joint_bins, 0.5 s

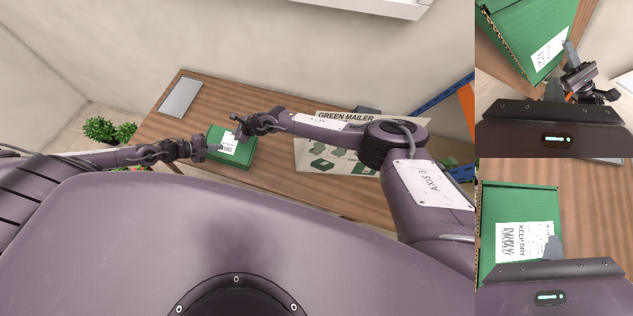R joints 71 7 -109 70 -27 -7 57, 518 153 914, 23 55 -80, 97 -4 25, 0. L joints -13 73 -39 113 1 13 159, 403 183 959, 56 -71 -44, 60 -2 80, 0. Torso joints 870. Base. Camera 111 19 1559, 40 12 -91, 28 -96 0

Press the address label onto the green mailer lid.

128 128 128 127 128 128 128 0 122 101 124 144 163 47 93 0 128 128 128 128
